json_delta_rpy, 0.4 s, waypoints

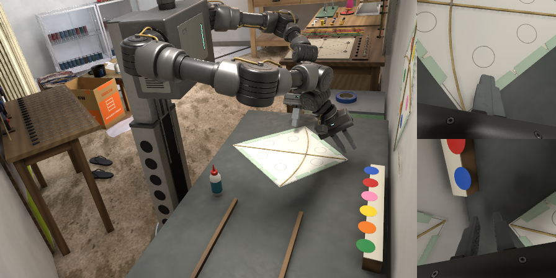R 674 -96 89, 52 -1 -85, -85 -9 -52, 22. L 469 127 42, -8 -52 -85, -98 21 -4, 0. Base. Camera 651 -1077 713, -38 78 -50, 92 36 -14

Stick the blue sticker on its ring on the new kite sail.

{"right": {"position": {"x": 25.6, "y": -33.9, "z": 12.8}, "rotation": {"roll": 4.7, "pitch": -22.4, "yaw": -8.2}}, "left": {"position": {"x": 17.2, "y": 15.0, "z": -28.3}, "rotation": {"roll": -2.3, "pitch": 3.1, "yaw": 8.7}}}
